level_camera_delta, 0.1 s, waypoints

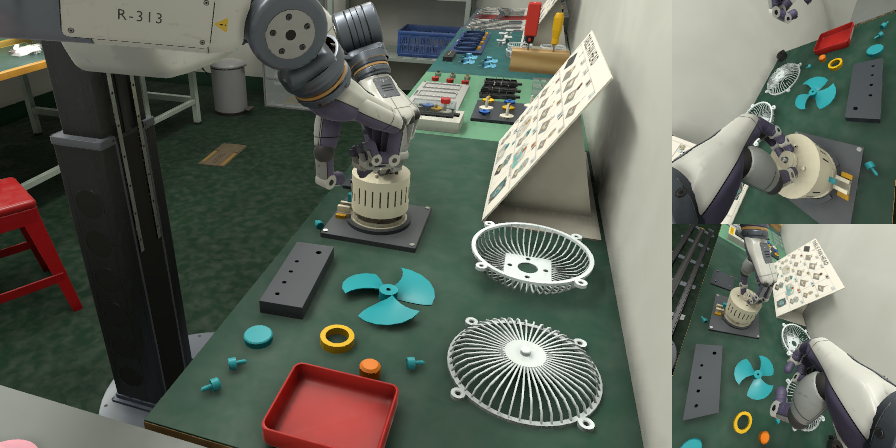R 19 267 586, 0 100 0, 75 0 66, 11, tips 18 28 107, 18 66 108, 6 43 74, -10 40 66, -21 39 60. L 75 347 838, 1 100 -1, -49 1 87, 19, tips 15 -27 124, 24 -60 125, 6 -61 125, -10 -43 56, -22 -41 51. Base. Camera 459, 0 48 88, 100 0 0

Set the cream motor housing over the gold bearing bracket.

R500500500500500500501t500499500i500500500m501500499r500500500l499500499 L500500500500500500485t503478493i498511496m499511495r500500500l500500500 B500500500
